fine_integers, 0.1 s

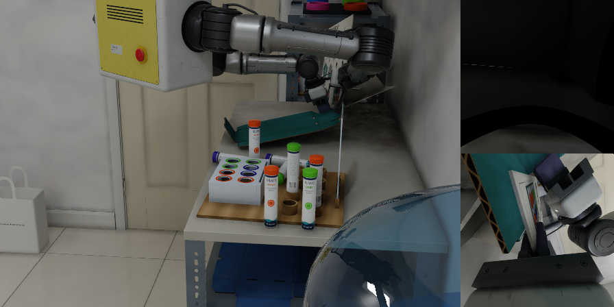R 606 -206 1039, 62 69 -38, -70 70 14, 3. L 614 -145 926, 26 -27 -93, -79 -62 -4, 0. Base. Camera -1097 -1389 1528, 67 66 -34, 70 -71 0
60594,-20569,103924,-6749,18966,6438,296,61377,-14511,92563,26577,-13031,5355,0,0,0,0

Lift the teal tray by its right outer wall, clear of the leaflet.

60607,-20692,103973,-6710,18995,6367,0,61407,-14411,92665,26654,-12744,5263,0,0,1,-3
